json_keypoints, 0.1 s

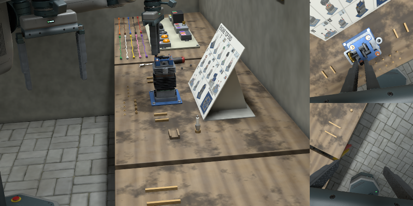R 732 -404 348, 0 1 -100, -64 -77 0, 128. L 620 390 199, 0 0 -100, 13 -99 0, 17. Base. Camera 1492 -1371 734, -42 83 -36, 90 43 -6
{"right": {"points": [732.0, -404.8, 468.2, 779.5, -347.6, 348.4, 684.3, -460.9, 347.9]}, "left": {"points": [620.0, 390.1, 319.4, 622.7, 371.9, 199.3, 617.8, 408.6, 199.4]}, "base": [0.0, 0.0, 0.000]}

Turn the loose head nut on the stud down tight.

{"right": {"points": [731.9, -405.0, 468.2, 779.4, -347.8, 348.5, 684.2, -461.1, 347.9]}, "left": {"points": [620.3, 390.4, 319.1, 633.0, 377.1, 199.1, 607.4, 404.0, 199.2]}, "base": [0.1, 0.0, 0.000]}
